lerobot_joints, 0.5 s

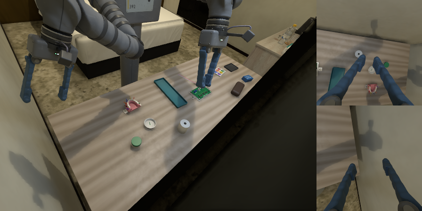R joints 60 -10 48 107 71 125 51, 485 -568 254, 11 -47 -87, 12 -87 49, 75. L joints 100 -7 -90 45 -117 88 29, 712 -123 306, 35 -20 -91, -1 -98 21, 22. Camera 896 -529 609, -45 49 -75, 60 79 16
{"right_j1.pos": 59.6, "right_j2.pos": -10.1, "right_j3.pos": 47.7, "right_j4.pos": 107.0, "right_j5.pos": 71.0, "right_j6.pos": 125.2, "right_j7.pos": 51.4, "right_grip.pos": 61, "left_j1.pos": 99.6, "left_j2.pos": -6.8, "left_j3.pos": -90.2, "left_j4.pos": 44.6, "left_j5.pos": -117.3, "left_j6.pos": 87.7, "left_j7.pos": 28.7, "left_grip.pos": 18}

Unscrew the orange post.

{"right_j1.pos": 22.4, "right_j2.pos": -5.5, "right_j3.pos": 29.7, "right_j4.pos": 122.2, "right_j5.pos": 114.9, "right_j6.pos": 90.9, "right_j7.pos": 42.2, "right_grip.pos": 18, "left_j1.pos": 99.6, "left_j2.pos": -6.8, "left_j3.pos": -90.2, "left_j4.pos": 44.6, "left_j5.pos": -117.3, "left_j6.pos": 87.7, "left_j7.pos": 28.7, "left_grip.pos": 18}
